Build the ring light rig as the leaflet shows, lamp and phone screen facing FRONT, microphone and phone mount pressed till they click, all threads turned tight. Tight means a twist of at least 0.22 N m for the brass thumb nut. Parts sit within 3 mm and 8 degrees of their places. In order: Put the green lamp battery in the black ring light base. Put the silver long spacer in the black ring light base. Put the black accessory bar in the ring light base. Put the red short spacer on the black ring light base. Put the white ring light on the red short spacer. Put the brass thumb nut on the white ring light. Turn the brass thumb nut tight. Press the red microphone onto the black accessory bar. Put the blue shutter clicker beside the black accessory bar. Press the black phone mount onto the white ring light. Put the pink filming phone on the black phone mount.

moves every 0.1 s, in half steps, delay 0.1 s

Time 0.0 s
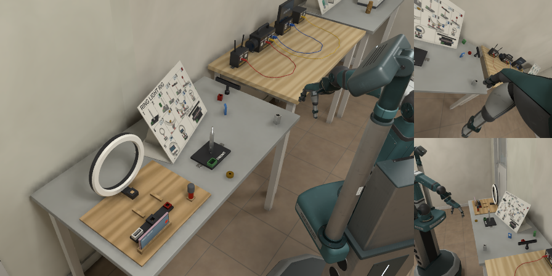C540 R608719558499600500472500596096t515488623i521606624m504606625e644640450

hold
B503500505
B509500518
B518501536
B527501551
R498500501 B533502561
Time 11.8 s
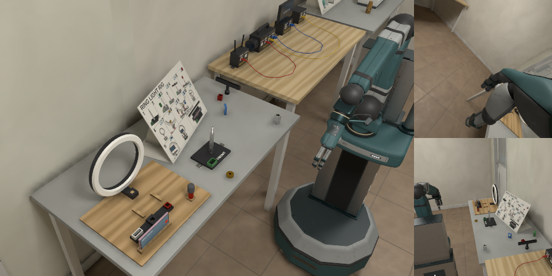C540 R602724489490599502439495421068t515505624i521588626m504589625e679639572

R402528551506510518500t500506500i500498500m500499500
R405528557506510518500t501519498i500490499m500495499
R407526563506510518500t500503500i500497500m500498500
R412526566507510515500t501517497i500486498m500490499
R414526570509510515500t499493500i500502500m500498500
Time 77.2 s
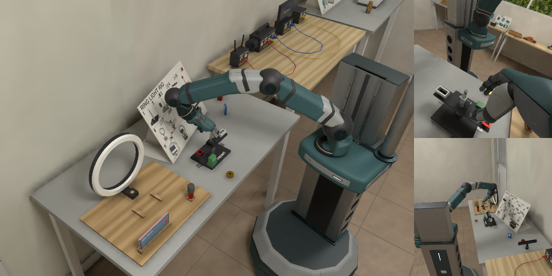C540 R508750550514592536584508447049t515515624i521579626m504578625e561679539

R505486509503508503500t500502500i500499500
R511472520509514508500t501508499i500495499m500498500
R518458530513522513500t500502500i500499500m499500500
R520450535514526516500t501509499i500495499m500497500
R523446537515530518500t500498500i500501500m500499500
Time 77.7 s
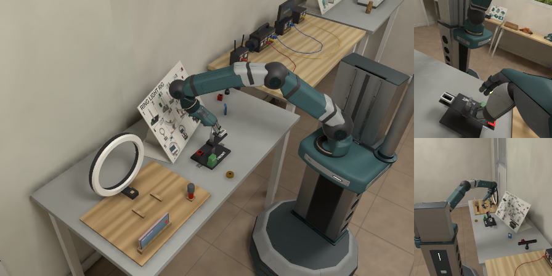C540 R510743555513591540576517438043t515519624i521576625m504577625e565673541

R523446537515530518500
R521452537515532518500
R517462537514532516500
R510474537514532516500
R505484539512532517500
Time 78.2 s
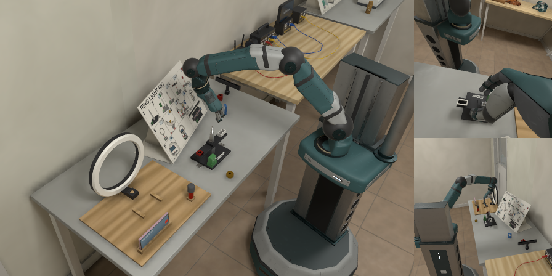C540 R515731565511587549552537423043t515518624i521576625m504576625e577660544

R499496540512532517500
R498506543511532515500
R493512542511532515500
R490518546510532516500
R490524546510532518500
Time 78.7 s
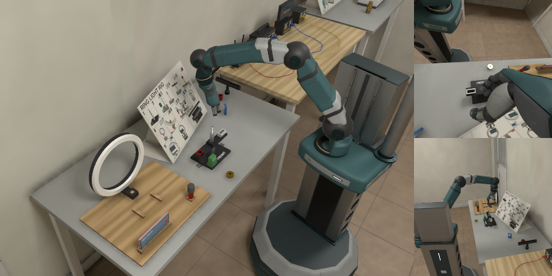C540 R515732577514583555521552417044t515518624i521576625m504576625e582657548

R491526547510532518500
R491522547510532516500
R491524549510532516500
R491524549508532518500
R496524550508534518500
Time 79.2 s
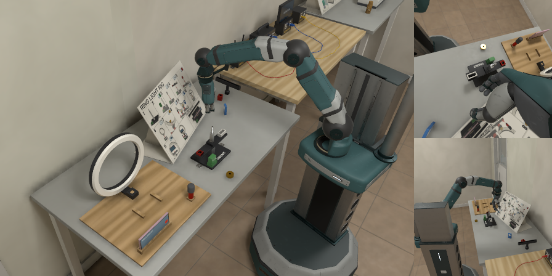C540 R512738590519580557487559420044t515518624i521576625m504576625e583657553

R496522550508534518500
R496524552508532516500
R496524552508532516500
R498524551506532519500
R501522552506532519500
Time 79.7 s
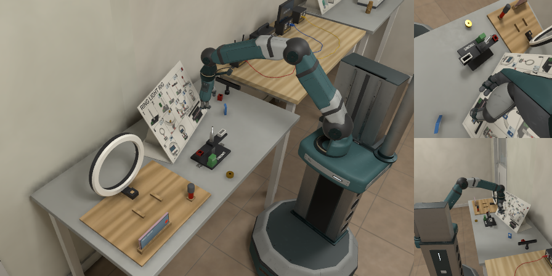C540 R511745604524580555455559433044t515518624i521576625m504576625e584658558

R503522552506532517500
R503524554506532519500
R503524554506532519500
R506522555505534520500
R506524555505532520500
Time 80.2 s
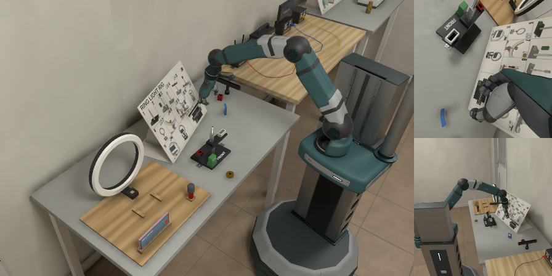C540 R512752619527582551426551457044t515518624i521576625m504576625e586659564

R508524556505532520500
R510522556505532520500
R512522555505532520500
R513524557505532521500
R513524557505530521500
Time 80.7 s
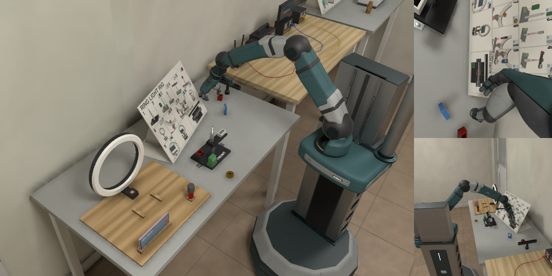C540 R514758634526585546408537484044t515518624i521576625m504576625e588661570

R515522556505530521500
R517522557503530522500
R519524557503530522500
R520524559504530524500
R522522558504530524500
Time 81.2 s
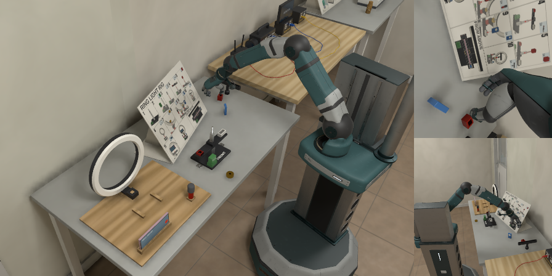C540 R518764648522588542402520509044t515518624i521576625m504576625e589663575

R523524556504528524500
R522522554503526522500
R519518544504520518500
R514512529502514512500
R510506516503508508500
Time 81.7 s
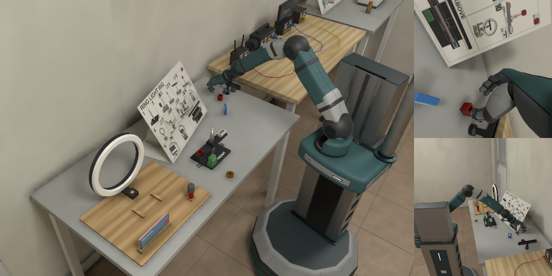C540 R523770661514591539406500533044t515518624i521576625m504576625e591667582

R504502507
hold
hold
R504516507
R507532515501500497500
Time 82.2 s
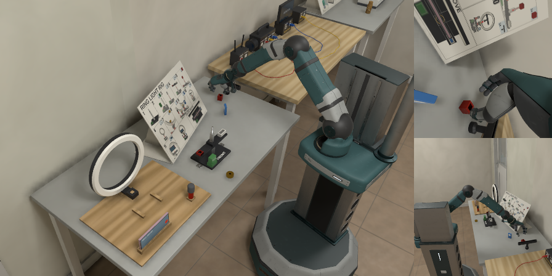C540 R524771663513591540406498534044t515518624i521576625m504576625e591668583

R508538516
R505534515
R507532515502502499500
R506528513
R504524511
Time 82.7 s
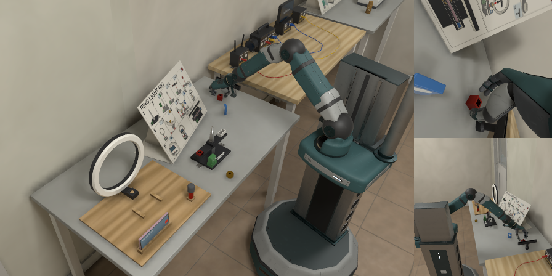C540 R525780667515590541406499535044t515518624i521576625m504576625e589673587

R503520508500502500500
R502514506
hold
hold
R500500500
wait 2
Rt500504500i500496500m500496500
hold
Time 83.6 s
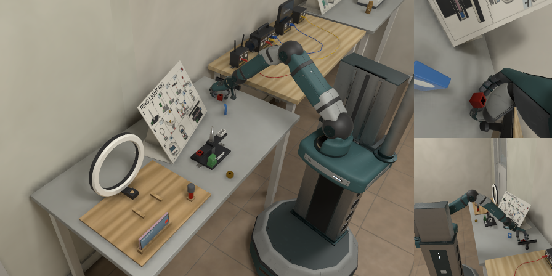C540 R526783668515590541407499536044t515518624i521576625m504576625e588676589

Rt500504500i500496500m500496500
Rt500503500i500496500m500496500
Rt500503500i500496500m500496500
Rt500503500i500496500m500496500
Rt500503500i500496500m500496500
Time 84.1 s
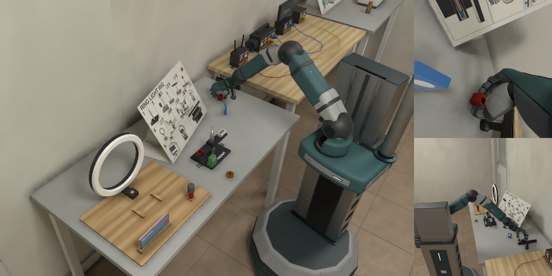C540 R526783668515590541407499536032t515523624i521570625m504570625e588676589

Rt500503500i500496500m500496500
Rt500503500i500496500m500496500
Rt499498500i500496500m500496500
Ri500496500m500496500
Ri500496500m500501500
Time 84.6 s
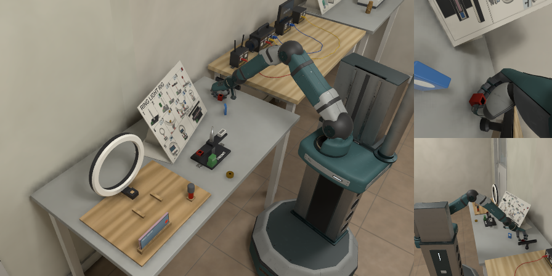C540 R526783668515590541407499535024t516526624i521564625m504564625e588676589

Ri500496500
Ri500495500m500502500
Rt501506499i500498499m500497499
Rt501513498i500495498m500495499
R502498499t502518496i499492497m500494498
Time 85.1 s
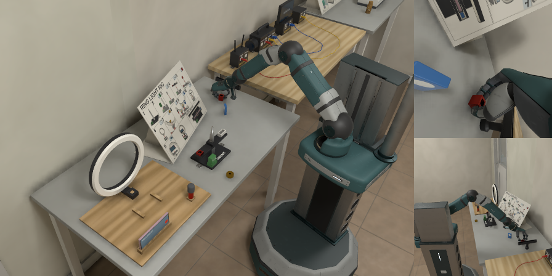C540 R526783668515590541407499536023t515524624i521560625m504563625e588676589

R504478499i499491497
R510454499i499489496m500494498
R537438496500504500500
R567438492500508500500
R583438489500512500500t501515496
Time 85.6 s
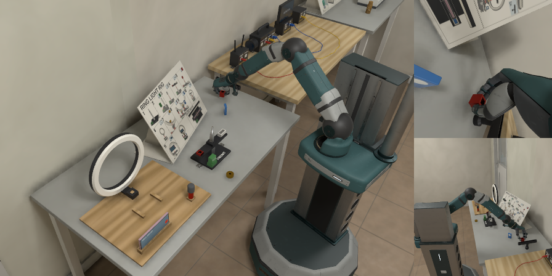C540 R529775668515590541407499537020t515526624i521561625m504561625e592670586

R588438485498512501500
R589438483499512498500
R588438481499512498500
R588438479499512498500
R587438477499512498500
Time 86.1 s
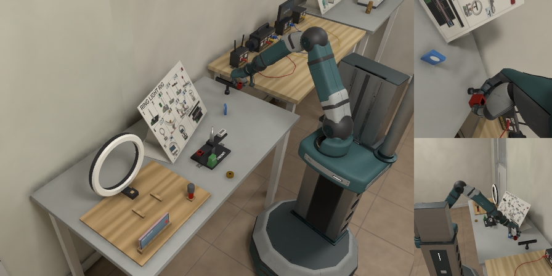C540 R551759663519590539411499546020t515526624i521561625m504561625e606654576

R586436473500512500500
R585436471498512501500
R583438470497512499500
R576440470497512499500
R563450474499510498500
